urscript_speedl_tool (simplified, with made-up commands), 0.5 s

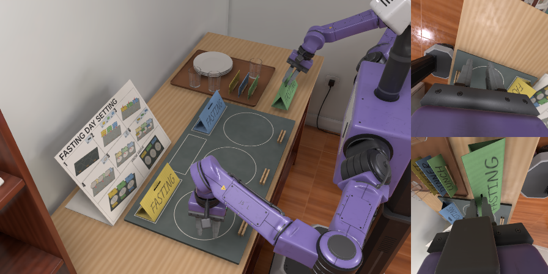R 347 975 1364, -41 91 -9, 86 36 -36, 14. L 8 930 601, 1 99 -11, -97 3 24, 32. Base. Camera 1094, 0 69 72, 100 0 0

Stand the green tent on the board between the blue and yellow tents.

right: speedl(in_tool([-0.116, -0.111, -0.138, 0.00, 0.00, 0.00]), a=5)
right: rq_move(224)
left: speedl(in_tool([0.000, 0.000, 0.000, 0.00, 0.00, 0.00]), a=5)
left: rq_move(167)
set_base([0.000, 0.000, 0.000])
